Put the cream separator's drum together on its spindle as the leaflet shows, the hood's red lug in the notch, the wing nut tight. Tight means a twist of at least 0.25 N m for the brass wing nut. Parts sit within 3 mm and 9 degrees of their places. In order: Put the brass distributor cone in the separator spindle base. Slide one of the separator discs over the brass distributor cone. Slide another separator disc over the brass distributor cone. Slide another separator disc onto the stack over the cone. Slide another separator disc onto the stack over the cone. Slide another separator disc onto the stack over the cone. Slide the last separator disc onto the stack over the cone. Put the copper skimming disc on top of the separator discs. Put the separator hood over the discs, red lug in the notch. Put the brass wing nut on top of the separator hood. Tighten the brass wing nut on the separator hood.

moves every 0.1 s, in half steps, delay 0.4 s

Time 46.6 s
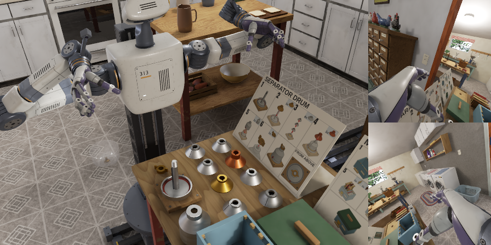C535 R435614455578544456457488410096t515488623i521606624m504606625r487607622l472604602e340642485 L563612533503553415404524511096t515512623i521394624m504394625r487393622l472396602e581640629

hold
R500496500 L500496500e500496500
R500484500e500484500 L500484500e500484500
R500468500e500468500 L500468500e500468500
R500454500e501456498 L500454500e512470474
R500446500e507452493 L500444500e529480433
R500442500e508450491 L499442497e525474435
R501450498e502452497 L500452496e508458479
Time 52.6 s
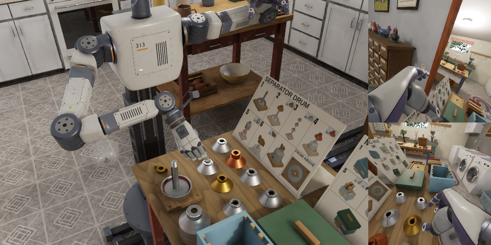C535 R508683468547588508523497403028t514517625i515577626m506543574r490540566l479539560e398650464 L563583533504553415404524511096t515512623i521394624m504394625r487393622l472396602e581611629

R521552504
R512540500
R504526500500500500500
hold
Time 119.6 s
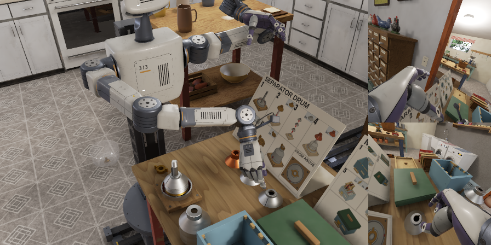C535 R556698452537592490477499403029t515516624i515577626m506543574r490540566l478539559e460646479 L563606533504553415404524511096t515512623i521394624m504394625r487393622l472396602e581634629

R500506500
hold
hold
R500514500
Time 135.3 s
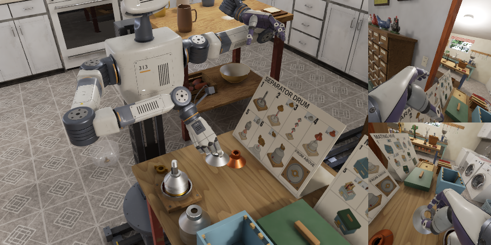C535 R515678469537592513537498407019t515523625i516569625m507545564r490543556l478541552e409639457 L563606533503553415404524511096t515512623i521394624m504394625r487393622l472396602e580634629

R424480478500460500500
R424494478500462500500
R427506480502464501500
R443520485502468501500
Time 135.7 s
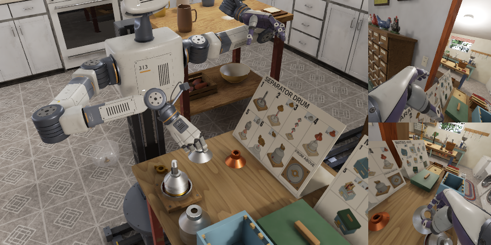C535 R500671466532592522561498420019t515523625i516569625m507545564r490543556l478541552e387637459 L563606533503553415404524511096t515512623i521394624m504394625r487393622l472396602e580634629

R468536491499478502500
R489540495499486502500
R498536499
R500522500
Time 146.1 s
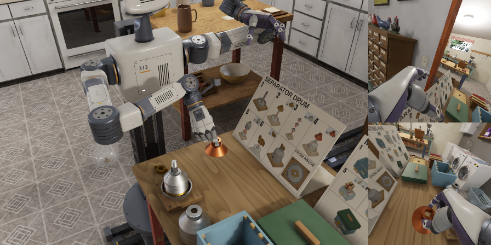C535 R515680486536593502510498401017t515525624i515569625m506545563r490543556l478542551e429642461 L563606532503553415404524511096t515512623i521394624m504394625r487393622l472396602e581635629

R417466447499532502500e426436508
R422480448499530502500e430466505
R433500453502526501500
R445514460502522501500e453494503
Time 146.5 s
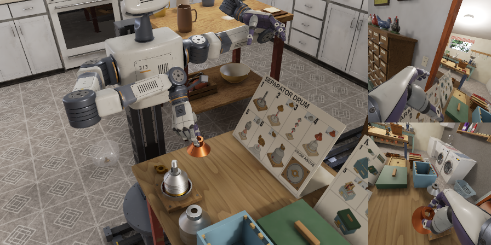C535 R500671475535593495491499400017t515525624i515569625m506545563r490543556l478542551e415625459 L563606532503553415404524511096t515512623i521394624m504394625r487393622l472396602e580634629

R464528475499514502500e476490504
R481536488499510502500e494496501
R494536498
R500530500
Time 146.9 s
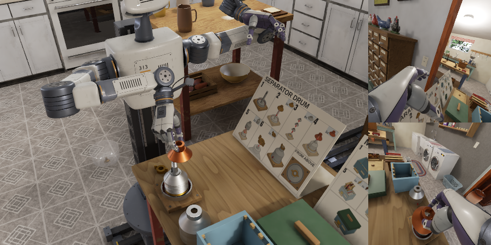C535 R483667463533593488468499405017t515525624i515569625m506545563r490543556l478542551e401617460 L563606533503553415404524511096t515512623i521394624m504394625r487393622l472396602e581634629

R503516499
R500506500
hold
hold
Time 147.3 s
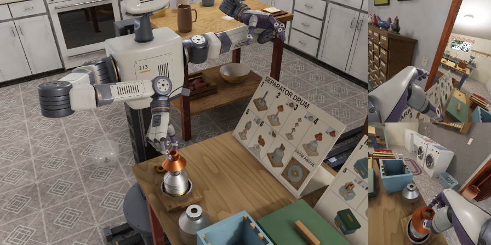C535 R479673461532594486463498407017t515525624i515569625m506545563r490543556l478542551e398616460 L563606533503553415404524511096t515512623i521394624m504394625r487393622l472396602e581634629

hold
R502502501500504500500
R502504501500508500500
R502508501
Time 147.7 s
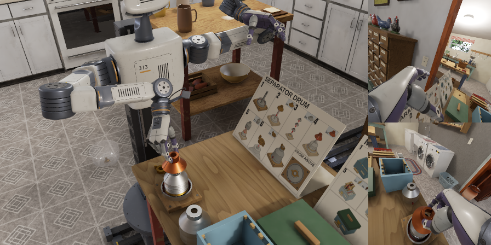C535 R479675461532594486463498407017t515525624i515569625m506545563r490543556l478542551e399617460 L563606533503553415404524511096t515512623i521394624m504394625r487393622l472396602e581634629

R500512500
R500514500
R500514500
R500516500
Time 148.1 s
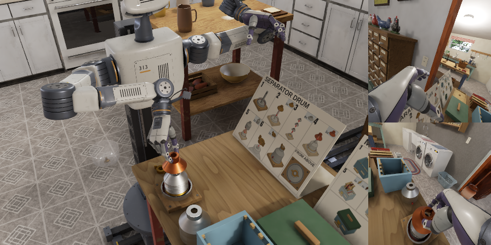C535 R480675461532594485460498408017t515525624i515569625m506545563r490543556l478542551e400618460 L563606533503553415404524511096t515512623i521394624m504394625r487393622l472396602e581634629

R500520500
R501524503
R499528502
R500528500
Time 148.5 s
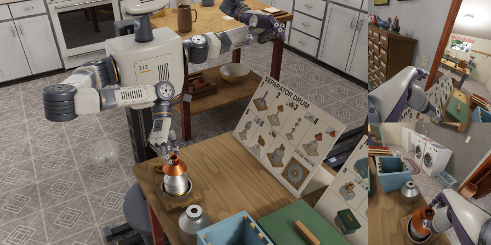C535 R480678461531594485460498409017t515525624i515569625m506545563r490543556l478542551e401619460 L563606533503553415404524511096t515512623i521394624m504394625r487393622l472396602e581634629

R500526500
R500520500
R500516500t500509498i501491498
Rt500503499i501497499
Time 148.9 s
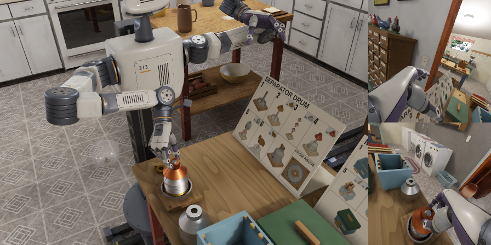C535 R480683461531594484460498409017t515525624i515569625m506545563r490543556l478542551e401622459 L563606533503553415404524511096t515512623i521394624m504394625r487393622l472396602e581634629

Rt500499500i500501500
R500500500t500497500i500503500
Rt501495500i500505500
Rt500493500i500507500m500499505r500498503l500499504
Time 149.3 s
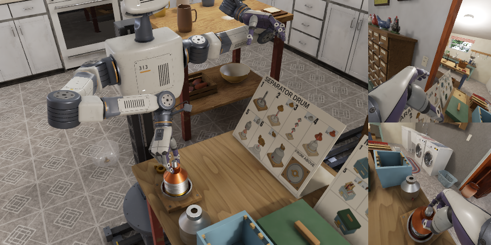C535 R480687461531594485460498409017t515524624i515569625m506545563r490543556l478542551e402624458 L563606533503553415404524511096t515512623i521394624m504394625r487393622l472396602e581634629

Rt500495500i500505500m500499506r500499503l500499503
Rt500498500i500502500m500500506r500498506l501498506
Rm500500506r500500504l501499503
Rm500500505r500500503l500500503
Rm500500504r500500502l500500502
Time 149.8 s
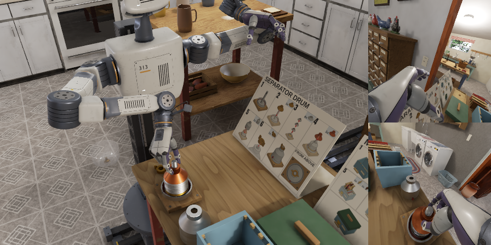C535 R480688461531594484460498409026t515519624i515575625m506544564r490543557l478541552e402624458 L563606533503553415404524511096t515512623i521394624m504394625r487393622l472396602e581634629

Rm500500502r500500502
hold
Rr500499501l501500501
R498492499r500499501
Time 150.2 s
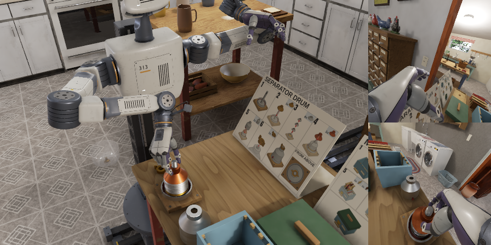C535 R480688461531594484460498409029t515517624i515577625m506544572r490542563l478540557e402624458 L563606533503553415404524511096t515512623i521394624m504394625r487393622l472396602e581634629

R497478501
R493460503r500499501
R492450505
R492450505
R495460504
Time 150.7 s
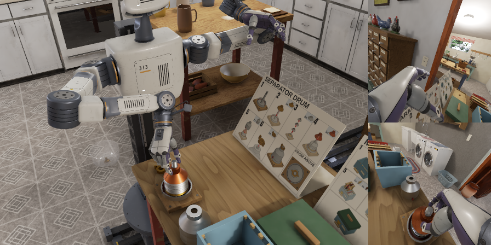C535 R479687461531594484460498409029t515517624i515577625m506544574r490541565l479539559e402624458 L563606533503553415404524511096t515512623i521394624m504394625r487393622l472396602e581634629

R497474501
hold
hold
R500500500
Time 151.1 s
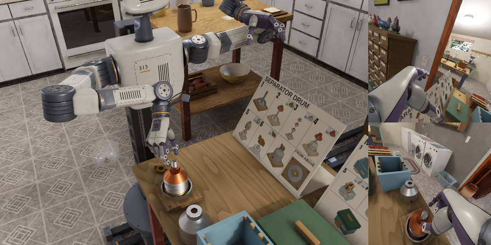C535 R478677462531594484460498408029t515517624i515577625m506544574r490540566l479539559e400620460 L563606533503553415404524511096t515512623i521394624m504394625r487393622l472396602e581634629

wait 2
R500494500e499488502 L500494500e498492503
R500482500e499476502 L500482500e498480503
R500466500e500464500 L500466500e500466500
R500456500e500458500 L499454502e508464484
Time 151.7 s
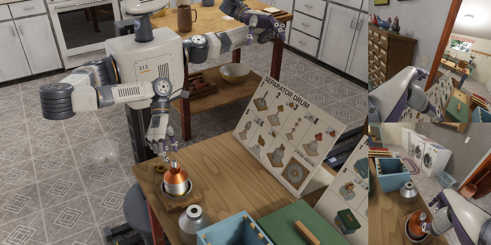C535 R478675462531594485460498409029t515517624i515577625m506544574r490540566l479539559e399618460 L563606533503553415404524511096t515512623i521394624m504394625r487393622l472396602e581634629

R500446500e497452501 L498444499e523474446
R500450500e497454501 L499450497e519472455
R501456498e497456501 L499456497e508464479
R500460500e500460500 L500462500e501462498
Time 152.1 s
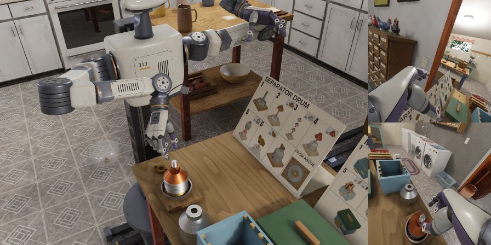C535 R478670462532594484460498409029t515517624i515577625m506544574r490540566l479539559e399614460 L563601533503553415404524511096t515512623i521394624m504394625r487393622l472396602e581631629

R499458502e498460499 L498458503e503464492
R499456502e498458499 L499456502e502460494
R500460500e500458500 L501460498e496454510
R501462498e500460500 L501460498e498456506
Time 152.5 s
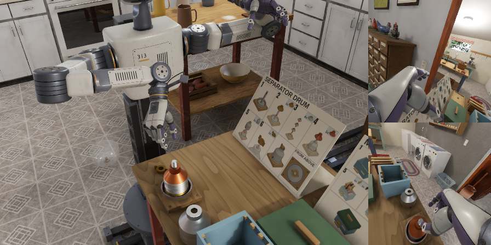C535 R478661462531594485460498409029t515517624i515577625m506544574r490540566l479539559e398604460 L563592532503553415404524511096t515512623i521394624m504394625r487393622l472396602e584624622

R500464500e500462500 L500462500e497460508
R500462500e500462500 L499462502e500462500
R500460500e500460500 L500462500e501462498
R500458500e500460500 L500460500e502460497
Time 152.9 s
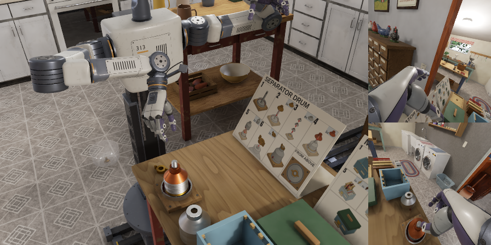C535 R478651462531594485460498409029t515517624i515577625m506544574r490540566l479539559e398596460 L563583532503553415404524511096t515512623i521394624m504394625r487393622l472396602e584616621

R500460500e500460500 L501460498e499460502
R500466500e500464500 L500466500e493456519
R500476500e501470498 L500476500e479446551
Re502482497 L499488502e478458550
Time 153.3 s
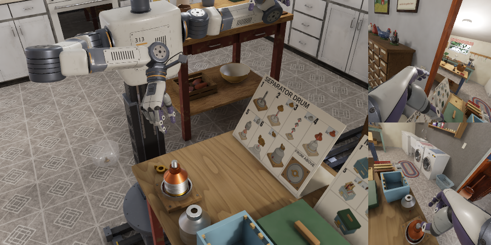C535 R478644462531594484460498409029t515517624i515577625m506544574r490540566l479539559e398588460 L563576533503553415404524511096t515512623i521394624m504394625r487393622l472396602e584608622

R499496502
hold
hold
hold
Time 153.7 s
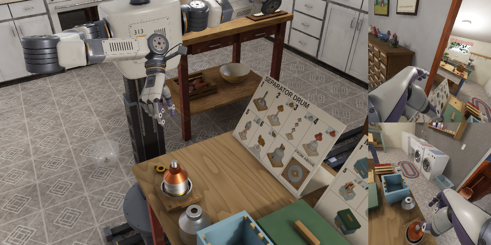C535 R478637462531594485460499409029t515517624i515577625m506544574r490540566l479539559e399581460 L563568532504553415404524511096t515512623i521394624m504394625r487393622l472396602e582599626

hold
Rt500499500i500501500m500500501
Rt500493501i502509502m499501512
Rt500483501i504517501m499510532
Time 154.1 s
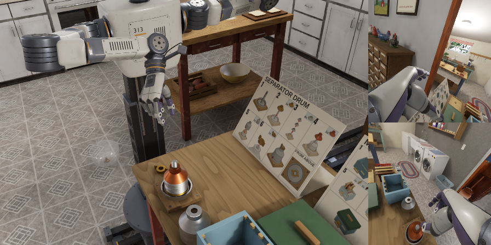C535 R478637462531594485460498409029t515517624i515577625m506544574r490540566l479539559e399580460 L563569532503553415404524511096t515512623i521394624m504394625r487393622l472396602e580597629

Rt500478500i507524499m499539546
Rt500479497i505519497m501559536
R500500500i505511498m501543518
Rm501524501
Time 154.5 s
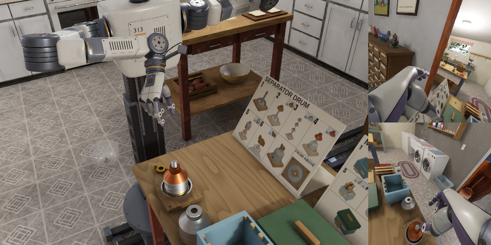C535 R478637462531594484460498409032t515515625i515580626m506543577r490540566l479539559e399580460 L563568533503553415404524511096t515512623i521394624m504394625r487393622l472396602e581597629

Rm500511499
Rt500499500
R502506494t500519502i500486501m500487500
R506516483500502500500t500519502i500485501m500487500
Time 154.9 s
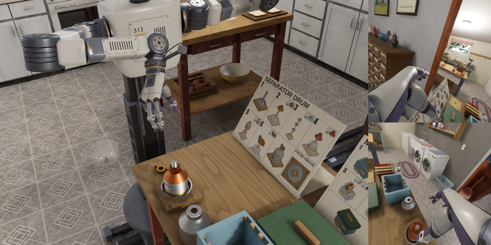C535 R478637462531594485460498409094t515491623i522603625m506596626r490540566l479539559e399580460 L563568533503553415404524511096t515512623i521394624m504394625r487393622l472396602e581597629

R512530470500506500500i500488500m500488500
R518544457500512500500i500490500m500489500
R525558442500520500500t500505500i500495500m500495500
R530570431500524500500i500495500m500495500
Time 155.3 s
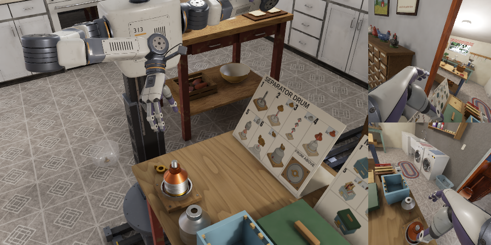C535 R478638461531594484460498409084t515498624i524597626m506597625r490540566l479539559e399580460 L563568533503553415404524511096t515512623i521394624m504394625r487393622l472396602e581597629

R531578425500526500500i499500500m500499500
R532580421500528500500t500506500i500497500m500496500r500500498l500500499
R532580421500528500500t500501500i500499500m500499500r500501500l500499500
R533580419500528500500t500505500i500496500m500497500r500500499l500500499
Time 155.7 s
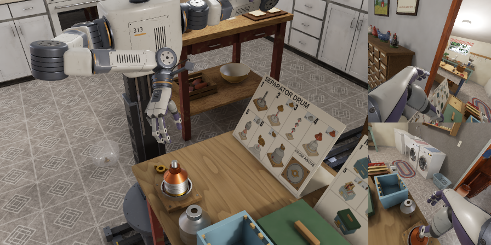C535 R482648451530594482450499413062t515509625i524585626m506586625r490540566l479539559e403585459 L563568533503553415404524511096t515512623i521394624m504394625r487393622l472396602e581597629

R531578422499528502500t500498500i500499500m500499500r500500501l500500501
R530576427501526503500
R527570439500522500500i500501500
R520562454500518500500t500498500
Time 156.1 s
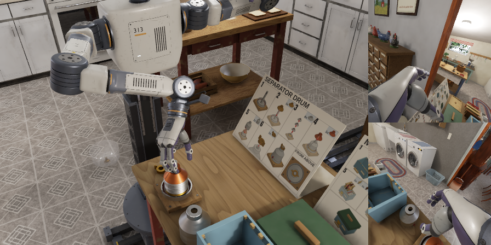C535 R488664435525594477435499424055t515513625i524583625m506583625r490540565l479539559e413595458 L563568533504553415404524511096t515512623i521394624m504394625r487393622l472396602e581597629

R512552470500512500500
R505540484
R502526494498502499500
R501512498
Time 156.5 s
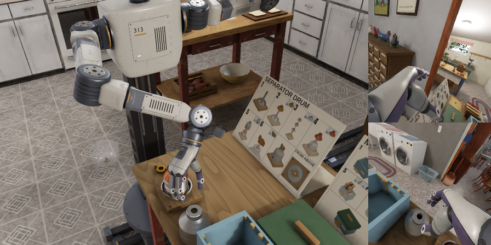C535 R494679421520594474423498437056t515512625i524582625m506582625r490540566l478539560e426606460 L563568533503553415404524511096t515512623i521394624m504394625r487393622l472396602e581597629

hold
hold
hold
R500512500
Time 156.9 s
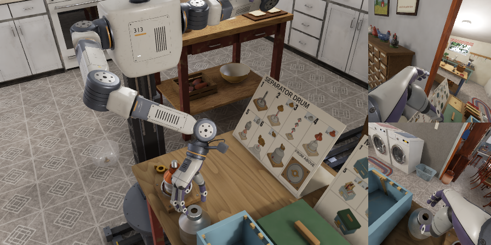C535 R495686418518595473420498440057t515511625i524582626m506582625r490540566l478539560e432612463 L563568533503553415404524511096t515512623i521394624m504394625r487393622l472396602e581597629

R499526502
R499532502
R500528500
R500522500
R500516500
hold
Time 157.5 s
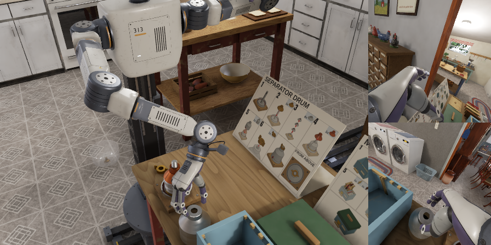C535 R495689418518594473420498440057t515511625i524582626m506582625r490540566l478539560e432614463 L563568533503553415404524511096t515512623i521394624m504394625r487393622l472396602e581597629

hold
hold
Rt500505500i500495500m500495500
R500500500
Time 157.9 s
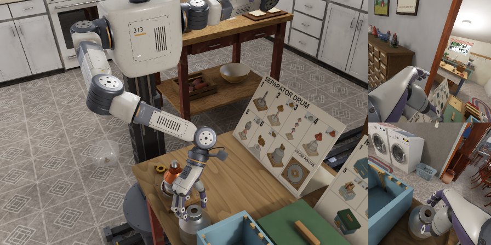C535 R495694418519594473420498440057t515511625i524582626m506582625r490540566l478539560e433616464 L563568533503553415404524511096t515512623i521394624m504394625r487393622l472396602e581597629

Rt500505500i500495500m500495500
Rt500504500i500495500m500495500
Rt500504500i500495500m500495500
Rt500499500i500495500m500495500
Rt500501500i500499500m500499500
